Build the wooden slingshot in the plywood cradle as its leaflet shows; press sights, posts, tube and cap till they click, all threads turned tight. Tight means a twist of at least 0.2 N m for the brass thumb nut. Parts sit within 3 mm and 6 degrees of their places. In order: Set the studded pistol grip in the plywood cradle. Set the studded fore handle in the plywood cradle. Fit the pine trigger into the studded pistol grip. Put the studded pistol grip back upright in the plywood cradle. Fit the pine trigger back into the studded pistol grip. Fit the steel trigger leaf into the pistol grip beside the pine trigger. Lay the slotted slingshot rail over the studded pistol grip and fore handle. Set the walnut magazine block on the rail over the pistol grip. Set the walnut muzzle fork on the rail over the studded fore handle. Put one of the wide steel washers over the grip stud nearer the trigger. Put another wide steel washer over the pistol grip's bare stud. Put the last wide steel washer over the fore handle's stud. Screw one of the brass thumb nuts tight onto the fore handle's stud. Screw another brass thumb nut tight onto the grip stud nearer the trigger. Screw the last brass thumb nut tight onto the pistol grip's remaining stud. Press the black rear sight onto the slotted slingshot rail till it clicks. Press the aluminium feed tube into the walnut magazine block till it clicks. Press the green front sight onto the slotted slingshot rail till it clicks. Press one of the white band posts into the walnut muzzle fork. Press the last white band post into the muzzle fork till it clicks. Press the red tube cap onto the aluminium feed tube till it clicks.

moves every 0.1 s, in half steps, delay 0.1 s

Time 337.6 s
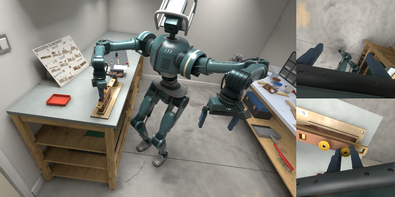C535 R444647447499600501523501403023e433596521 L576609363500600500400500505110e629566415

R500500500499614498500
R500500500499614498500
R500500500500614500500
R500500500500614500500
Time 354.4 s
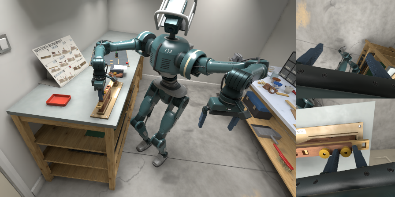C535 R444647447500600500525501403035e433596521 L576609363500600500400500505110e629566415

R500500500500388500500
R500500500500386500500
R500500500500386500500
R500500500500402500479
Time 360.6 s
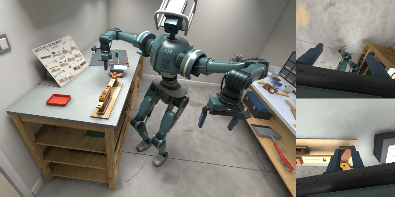C535 R434640534499600500486500599026e450590611 L576609363500600500400500505110e629566415

R491508613e603470578
R492510615500500500500e606478565
R492512612
R492512612
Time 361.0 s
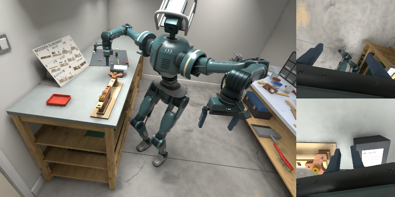C535 R432642558499600500485500599026e472584625 L576609363500600500400500505110e629566415

R492512612500498500500
R493512614
R495512612e576490515
R497512611e563498509
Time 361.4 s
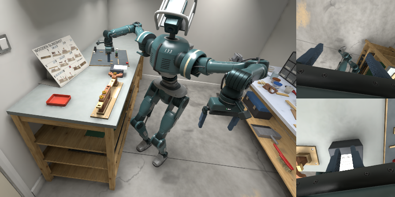C535 R430644582500600500484500599026e490581630 L576609363500600500400500505110e629566415

R495512612e555502507
R495512612500498500500e547504505
R495512612
R497512611501498502500
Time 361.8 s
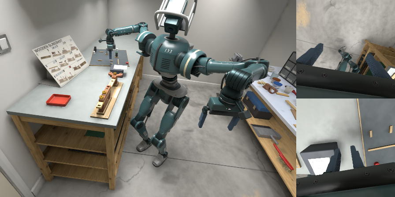C535 R429647606500600499483501599026e501581631 L576609363500600500400500505110e629566415

R497512611
R498512613e510510501
R498512613e501514502
R498512613502498499500e494514501
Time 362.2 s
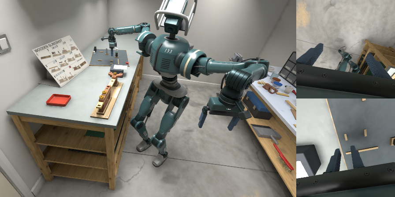C535 R429650630500600499483501599026e503583632 L576609363500600500400500505110e629566415

R500512612
R499512610
R499512608501498502500
R500512600
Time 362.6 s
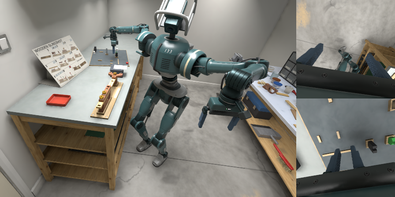C535 R429652654500600500482500598026e499586632 L576609363500600500400500505110e629566415

R501508579
R499504552
R498502527
hold
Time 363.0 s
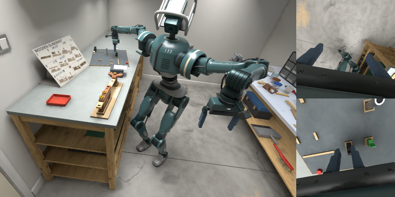C535 R429653669500600500481500598026e493588631 L576609363500600500400500505110e629566415

hold
hold
R507506500
R517516501500502500500
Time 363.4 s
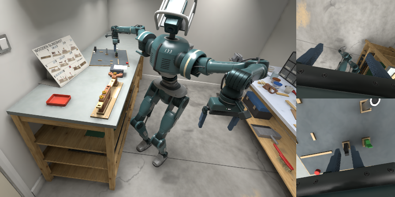C535 R429654670500600500481500598026e493588631 L576609363500600500400500505110e629566415

R520524502e518518503
R515528502500502500500e513516502
R510532501e505514501
R503534501
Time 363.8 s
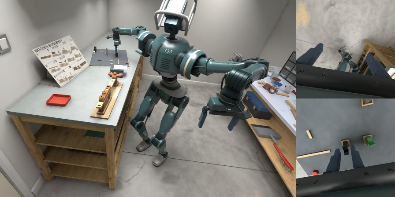C535 R433659670500600500483500598026e496591632 L576609363500600500400500505110e629566415

R500532500
R499526498
R500514500
hold
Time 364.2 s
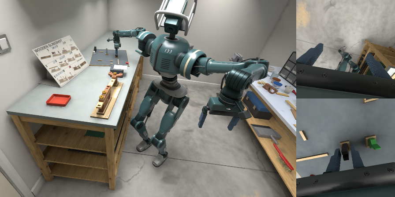C535 R433665670500600500482500598026e495593632 L576609363500600500400500505110e629566415

hold
R500500500500500500474
hold
hold
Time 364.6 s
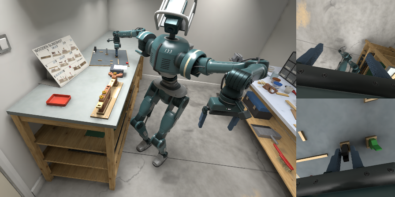C535 R433665670500600500482500598015e495593632 L576609363500600500400500505110e629566415

hold
hold
hold
R500488500
R499474498
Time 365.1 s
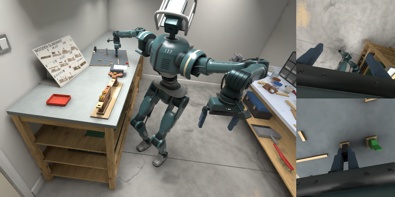C535 R433665670500600500482500598011e495593632 L576609363500600500400500505110e629566415

R499460491
R501450478500502500500
R500452449e531474500
R497460418499502498500e537476499
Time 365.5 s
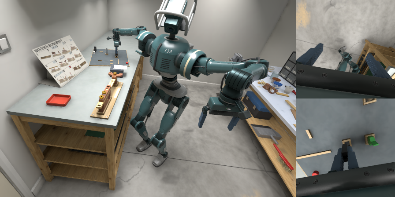C535 R433656667500600500483499599011e499587632 L576609363500600500400500505110e629566415

R495468398499504498500e534476498
R496470393e529474499
R499474389498504501500e524478497
R498474387e514482496
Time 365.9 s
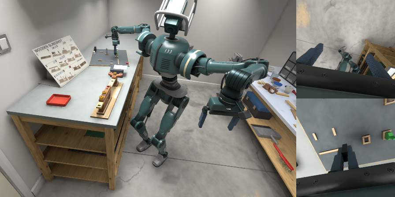C535 R432649646500600501485499599011e506582631 L576609363500600500400500505110e629565415

R498474387499504498500e503486498
R499472389499504498500e495486499
R499474389497504499500e490486499
R500476388497504499500e480490498
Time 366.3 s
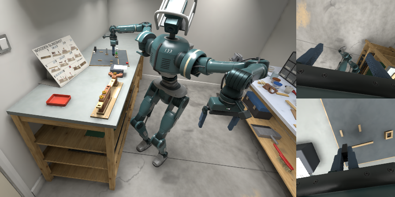C535 R432644622500600501488499599011e506579631 L576609363500600500400500505110e629565415

R499476386e471492499
R499480386500504500500e461494498
R500484388e452496498
R500486388499504498500e440502497
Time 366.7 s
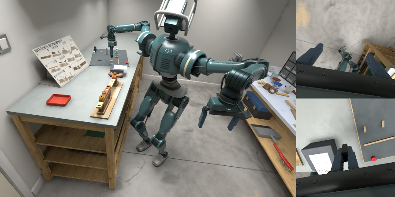C535 R432639598500600501491499600011e498577631 L576609363500600500400500505110e629566415

R500488388e430504493
R502492387499504498500e420508487
R502494387500504500500e413510482
R502496387498504501500e406518475
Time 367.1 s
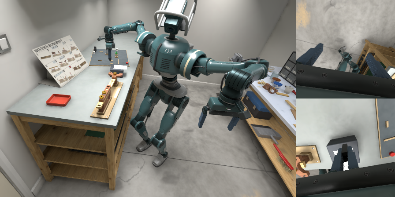C535 R432637574500600501493499600011e481579628 L576609363500600500400500505110e629565415

R502496387498504501500e396528462
R502496387500504500500
R504498386499504498500
R504500386499504498500
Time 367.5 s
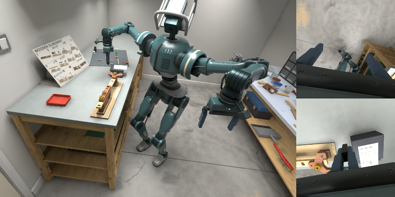C535 R433636550500600501496499600011e458585617 L576609363500600500400500505110e629566415

R504498386500504500500
R505498388500504500500
R507498386498504501500
R506498385498504501500e430534383
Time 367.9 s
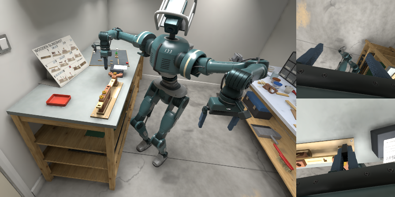C535 R434636526500600501499499600011e438596596 L576609363500600500400500505110e629566415

R506498385500504500500e441524379
R508498385500504500500e454516381
R508498385e465502388
R508498385497504499500e476484391
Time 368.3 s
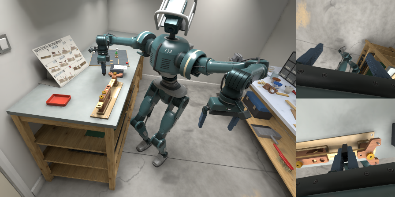C535 R436635501500600501502499600011e427599570 L576609363500600500400500505110e629566415

R508498385e485478390
R508498385498504501500e494484392
R509498387
R511498386500504500500
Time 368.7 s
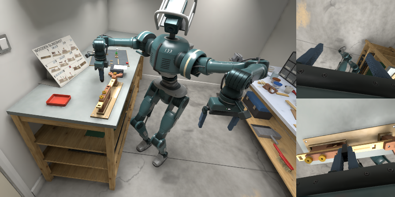C535 R438635477500600501505499600011e426596546 L576609363500600500400500505110e629566415

R511498386499504498500
R508498385497504499500
R508498385
R511502391498502501500
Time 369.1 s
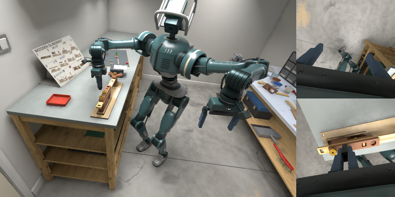C535 R440634453500600501508499600011e432594523 L576609363500600500400500505110e629566415

R510520408498502501500
R506536431497502499500
R500542461497502499500
R500538484
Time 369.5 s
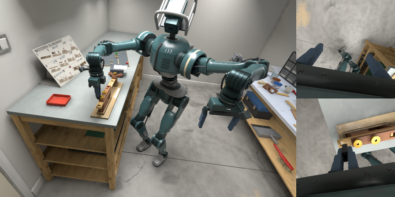C535 R442639435500600500509500600011e440595509 L576609363500600500400500505110e629566415

R501524497
R500510500500500500500
hold
hold
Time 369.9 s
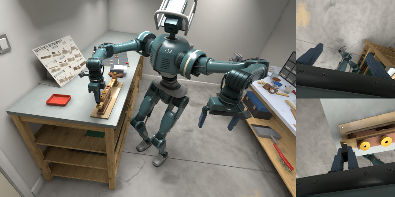C535 R442643434500600500510500600011e440596509 L576609363500600500400500505110e629566415

hold
R502502499
R503506498501500502500
R504508500
R504506500501500502500
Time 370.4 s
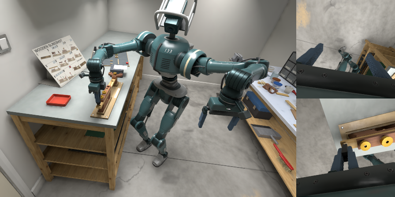C535 R443644434499600500510500600011e441597509 L576609363500600500400500505110e629566415

R503508501
R502510499
R500512500
R500510500
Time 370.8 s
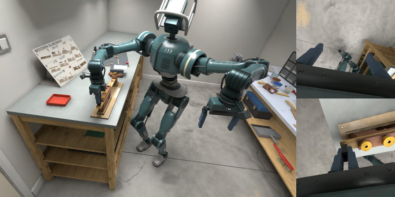C535 R443646434499600501510499600011e441598509 L576609363500600500400500505110e629566415

R500510500
R500510500
R500510500
R500510500
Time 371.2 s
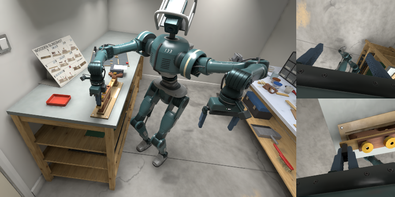C535 R443648434499600501510499600011e441599509 L576609363500600500400500505110e629566415

R500500500
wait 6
R500502500
R500506500
R500510500
R500514500
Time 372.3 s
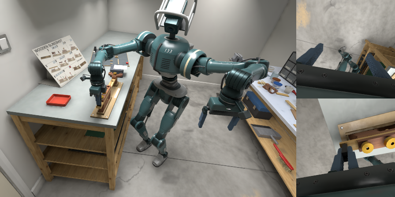C535 R443648434499600500510500600011e441599509 L576609363500600500400500505110e629566415

R500516500
R498520501
R498524501
R498528501
R498530501
R498534501
R500536500
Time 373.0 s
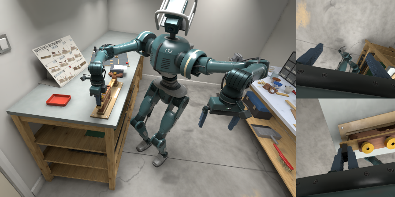C535 R443649434498600500509500600011e441599509 L577609363500600500400500505110e629566415

R499502498
hold
hold
hold
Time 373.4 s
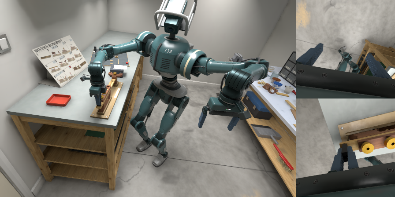C535 R443649434499600501510500600011e441599509 L576609363500600500400500505110e629566415

hold
hold
R500502500500500500511
hold
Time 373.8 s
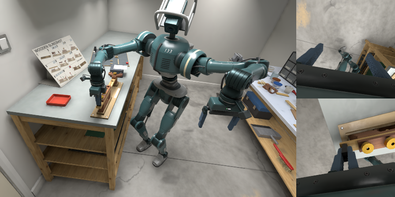C535 R443649434498600501509500600012e441599509 L576609363500600500400500505110e629566415

hold
hold
R501498502
R501488502
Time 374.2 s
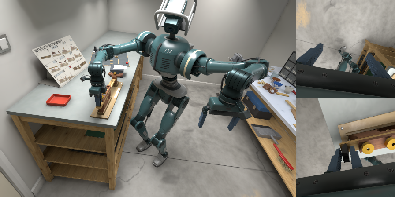C535 R443649434498600501509499600022e441599509 L576609363500600500400500505110e629566415

R500476500
R500460500
R502452499
R500456500
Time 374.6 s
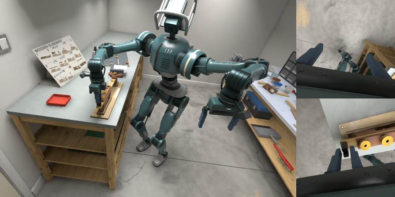C535 R443641434498600501510500600022e441595508 L576609363500600500400500505110e629566415

R500470500
R500486500
hold
R500500500
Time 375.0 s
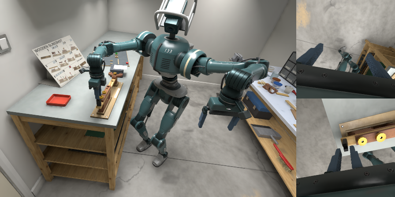C535 R443637434498600501510500600022e441593508 L576609363500600500400500505110e629566415

hold
B500499498
B497496489
B492490473
B486483456
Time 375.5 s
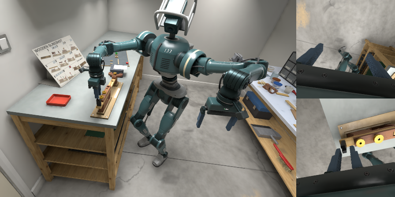C535 R440637440498600501513499599022e440593514 L571610364500600500400500508110e625566415

B482478442
B480476435
B480476435
B482478441
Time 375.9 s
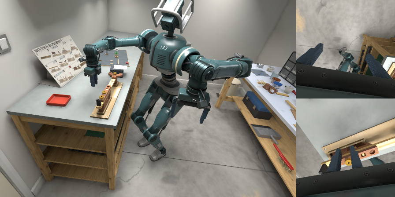C535 R427637474499600501531500595022e440593547 L542609376500600500403500526110e604565416

B486482453
B491488469
B497495486
hold
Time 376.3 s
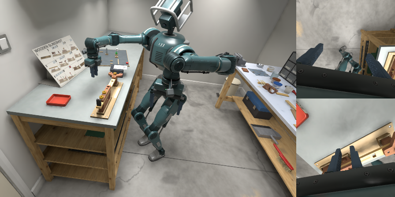C535 R422637495499600501540500592022e443593565 L527609385500600500407500536110e593565418

hold
hold
hold
hold
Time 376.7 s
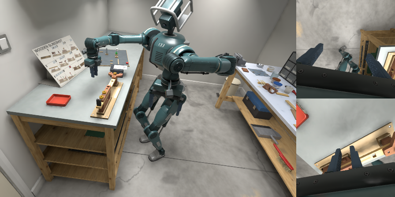C535 R422637493499600501540500592022e443593564 L527609384500600500407500535110e593566418

hold
R499502514500500500510
R497502534
R493504562
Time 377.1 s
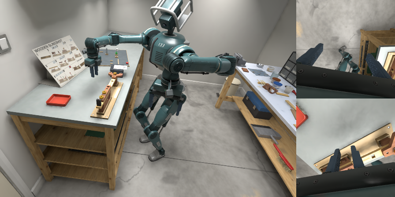C535 R422638497499600501540500592032e442594568 L527609384500600500407500535110e593566418

R492506584
R491508601
R492508607500498500500
R491508610
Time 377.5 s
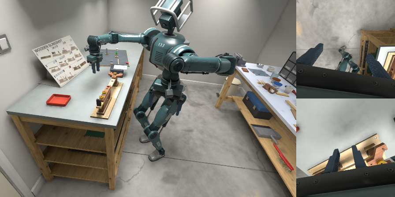C535 R420639517498600501540500592032e439596588 L527609384500600500407500536110e593566418

R490508608
R490508608
R490508608
R491508610502498499500
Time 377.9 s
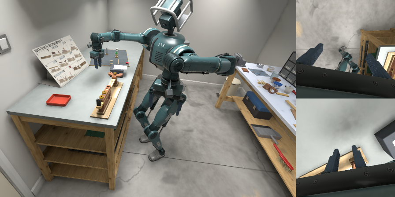C535 R418641540498600501539500592032e442597610 L527609384500600500407500535110e593566418

R491508610
R489506609
R489508609
R490508608500498500500
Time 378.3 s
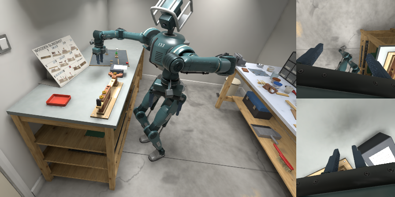C535 R416642563499600501538500592032e450597629 L527609384500600500407500535110e593566418

R490508608
R490508608
R491508610
R491508610
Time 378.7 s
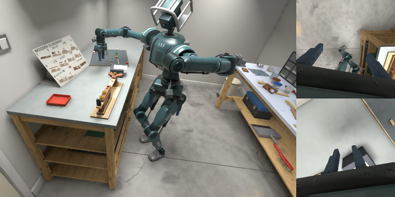C535 R414644587499600501537500593032e462596644 L527609384500600500407500536110e593566418

R490508608500498500500
R489506609
R489508609
R490508608
